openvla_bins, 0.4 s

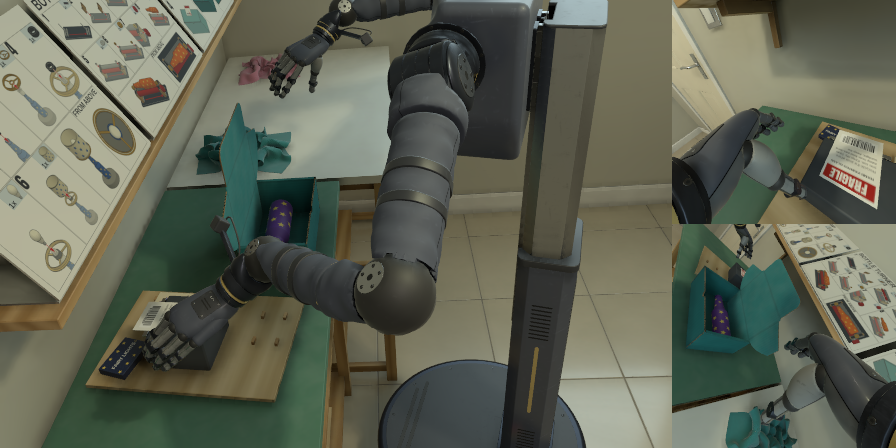R -95 -328 1564, -32 80 51, -61 24 -76, 96, tips 15 -12 123, 21 106 124, 4 106 125, -13 107 122, -28 104 102. L -263 191 1075, -36 60 71, 73 -29 61, 96, tips 15 10 123, 21 -103 125, 4 -104 125, -13 -104 122, -27 -100 105. Base. Camera 881, -9 -81 -58

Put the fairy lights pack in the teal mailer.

128 128 128 128 128 128 255 128 128 128 128 128 128 128 128 128 128 128 128 128 128 128 65 161 123 147 100 88 255 128 128 128 128 128 128 128 128 128 128 128 128 128 128 128 128 128 128
